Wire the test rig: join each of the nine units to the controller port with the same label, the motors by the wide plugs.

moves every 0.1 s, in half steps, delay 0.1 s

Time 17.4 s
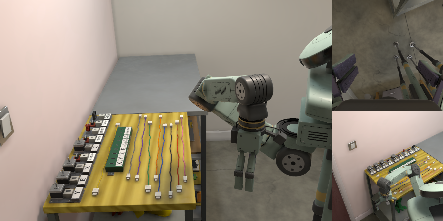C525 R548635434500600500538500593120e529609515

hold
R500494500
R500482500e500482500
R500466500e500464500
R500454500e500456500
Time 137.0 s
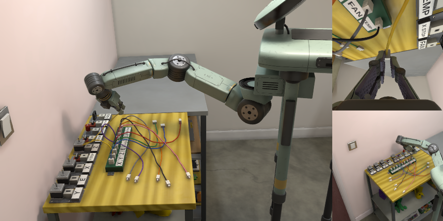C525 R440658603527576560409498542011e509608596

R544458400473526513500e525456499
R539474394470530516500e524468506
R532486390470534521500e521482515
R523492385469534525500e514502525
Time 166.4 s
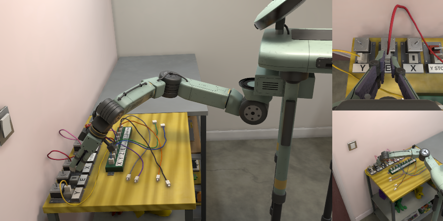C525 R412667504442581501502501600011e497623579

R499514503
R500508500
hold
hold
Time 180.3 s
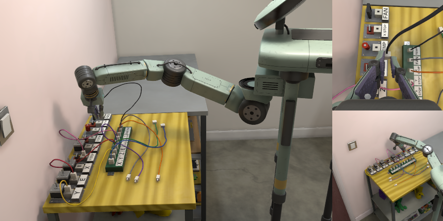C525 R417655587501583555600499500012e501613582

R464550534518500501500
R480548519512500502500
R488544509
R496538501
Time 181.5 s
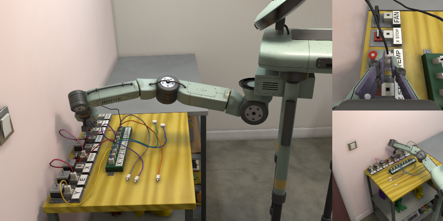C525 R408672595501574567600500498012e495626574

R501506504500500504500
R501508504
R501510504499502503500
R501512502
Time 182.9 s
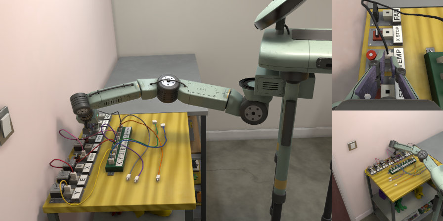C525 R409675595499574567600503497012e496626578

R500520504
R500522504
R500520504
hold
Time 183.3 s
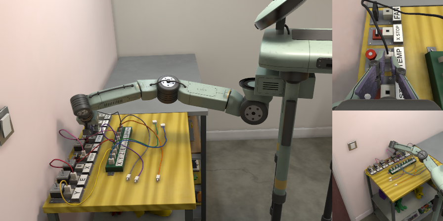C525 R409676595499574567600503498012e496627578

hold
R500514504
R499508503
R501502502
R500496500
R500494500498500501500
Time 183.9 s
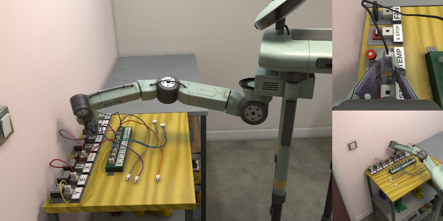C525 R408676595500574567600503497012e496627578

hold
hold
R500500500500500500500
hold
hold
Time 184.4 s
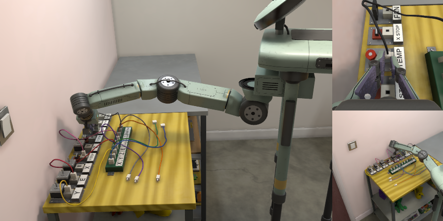C525 R408676595500575566600503497012e496627578

hold
R500500500500500500510
R500500500500500500505
hold
hold
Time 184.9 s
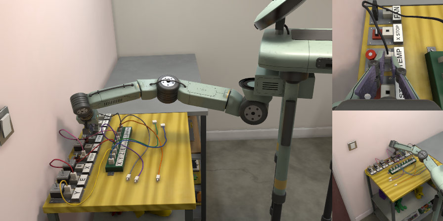C525 R408676596500575566600503497016e496627578

hold
hold
R501490491
R501476480502498499500
R502460467
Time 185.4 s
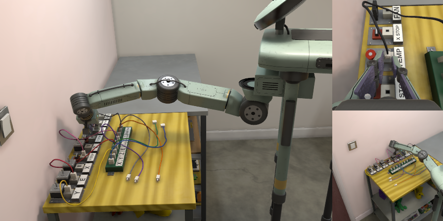C525 R409675595500575566600503497017e496627578

R503450460500498500500
R510446461496492500500
R522448474491482499500
R536452494486470497500e546434587
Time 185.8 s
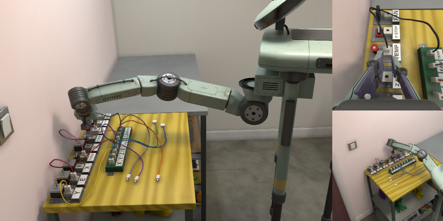C525 R410665587497576565600502501017e497621576

R549456510481458495500e565432614
R555464519478456494500e574446615
R553470520480458493500e569472602
R541476516485466495500e552498581
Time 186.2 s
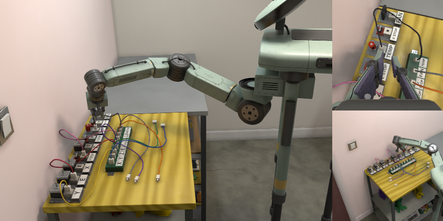C525 R419656587483583553596502529017e509608597

R525484509490478497500
R511494506495490498500
hold
hold
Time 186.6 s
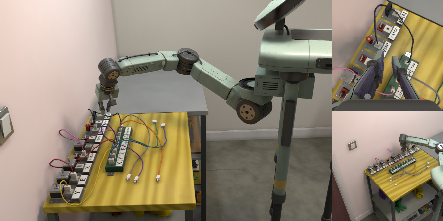C525 R425652590476587542589503546017e518607609

hold
hold
hold
R501502502
hold
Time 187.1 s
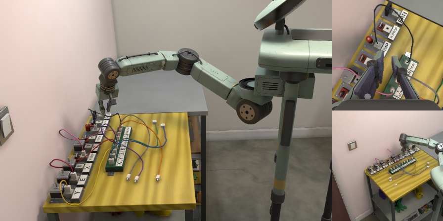C525 R425652590476588542589503545017e518608609

hold
hold
B504501500
B512502499
B519504499
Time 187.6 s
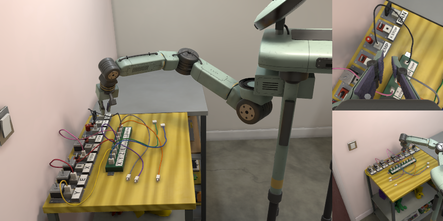C525 R425652590476587542589503545017e517608610

B517503499
hold
hold
hold
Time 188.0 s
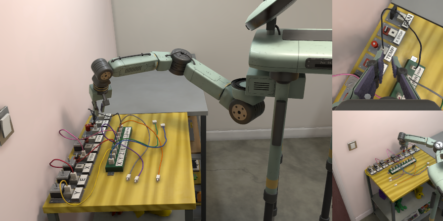C525 R418653592477588542589502545017e511608611

hold
hold
hold
hold
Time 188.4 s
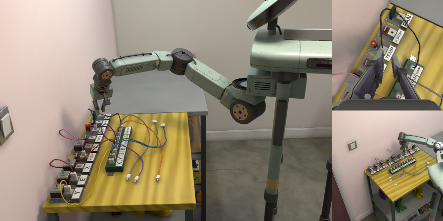C525 R419652592476588542589502545017e512608611

hold
R505498502497494499500
R512492504496486495500
R522486506493476492500
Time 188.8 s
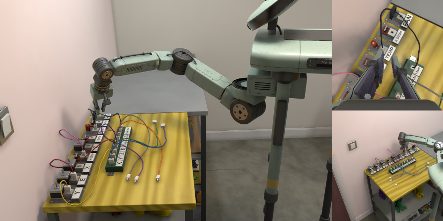C525 R420652592476588541588503547017e512608612

R529482508487466490500
R539480512484458487500
R544480513485452484500e544506545
R544484513486448482500e538508536
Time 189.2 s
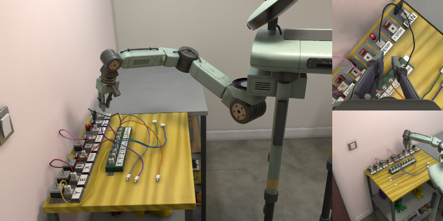C525 R426648593474593527574501567017e520608620

R544490513487448479500e527514530
R545494514488448477500e518518523
R543498511488448477500e510516515
R543500511492448475500
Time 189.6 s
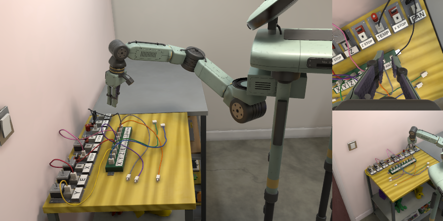C525 R436645596481598509543500590017e526611627

R543500511497448475500
R542500509498448475500
R542500509500446474533
R542502509503446475500e500486494
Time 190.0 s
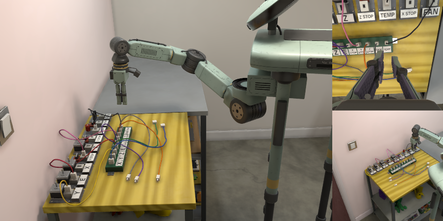C525 R446645599498600500504500600017e527614629

R542502507506448476500e504468490
R542500507508448477500e503474490
R543500506510448477500e503476490
R543502504511450478500e511466489
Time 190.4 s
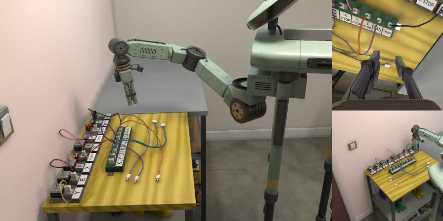C525 R455645600514599506463499593038e527610627

R543504506513448480500e517458489
R543510506516448481500e519466493
R543516504517448483500e519478499
R543526504517448484500e521488504
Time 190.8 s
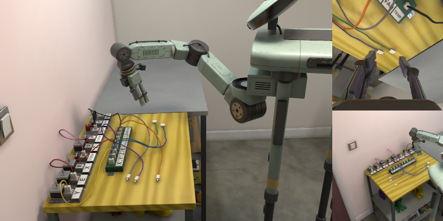C525 R465647602524594524430499571050e531602625

R545532505521448487500
R547540505522448489500
R546546503522448491500
R547554505523448493500e529500518
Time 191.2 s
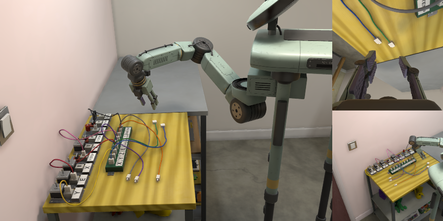C525 R475654603518586547408499538050e536601628

R547556505522448495500e531502518
R543554504520454496500e525514520
R536550505516464498500e520522522
R525536503510474498500
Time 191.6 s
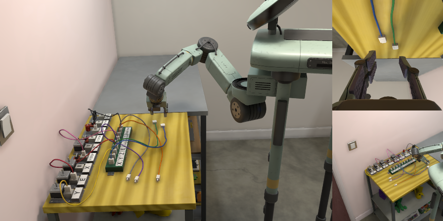C525 R485666604499576565400499500050e542602632

R515522500506484500500
R506510500
R502502499500498500500
hold
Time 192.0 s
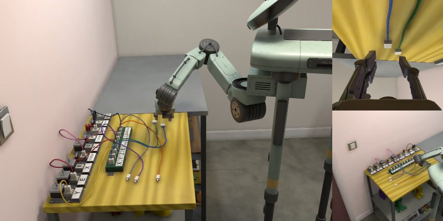C525 R489671604490572569401500486050e544604634

hold
R500508504499500498476
R499518509
R498528512
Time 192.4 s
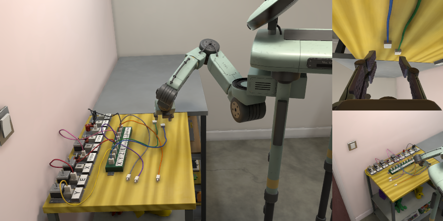C525 R489672604490572569401500485050e545605634

R497536514
R498534512
R500528506
R501518502
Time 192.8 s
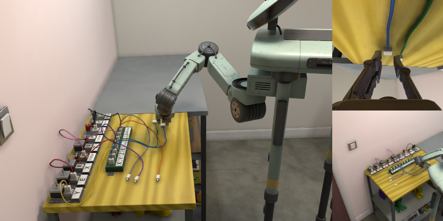C525 R488679607490572568401500486026e544608636

R500510500
hold
hold
R500502500500500500474
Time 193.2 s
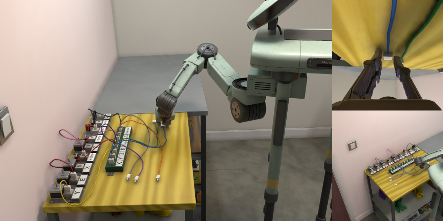C525 R488681607490572569401500485026e543610636

hold
hold
hold
hold
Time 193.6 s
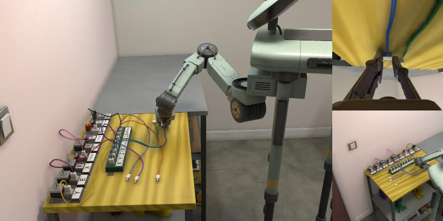C525 R488681607490572569401501485020e543610636

hold
hold
hold
R498496501498500501500
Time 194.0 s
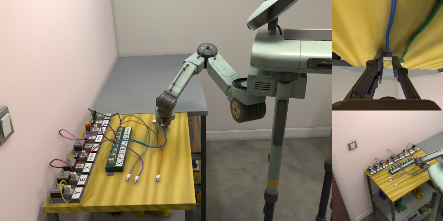C525 R488681607490572569401501485019e543610636

R498488501496500500500
R499476498491500499500
R496462495486500502500
R490446485483500500500e530482505
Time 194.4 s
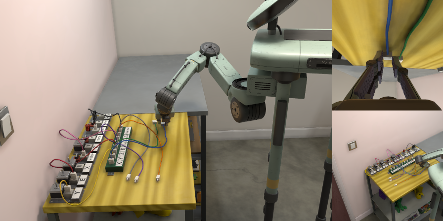C525 R488677607490576565401500485019e546609637

R482430473480500499500e516480496
R471416454478500500500e496480489
R461412440477500501500e475482482
R452416429470498501500e461486477
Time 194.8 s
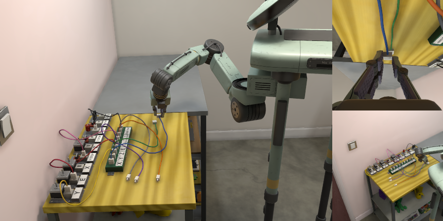C525 R483661599490585552401497485019e549605636

R444428421466498501500e452496478
R436444416458498502500e444510479
R428458413451498502500e441522481
R424468414451498502500e441530481
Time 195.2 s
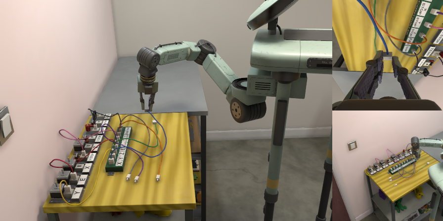C525 R470646582489596526401492486019e539604631

R418474414449498503500e438538480
R414482416450500505500e440544479
R411488419451500507500e439548477
R408496421453500506500e440554475
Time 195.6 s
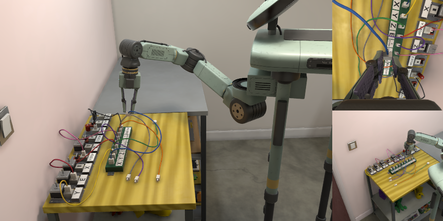C525 R452641563487598488402486489019e525612626

R406504422453500506500e443556471
R403512425454500508500e441562466
R401518426455498507500e446566463
R407530430459500506500e449566460
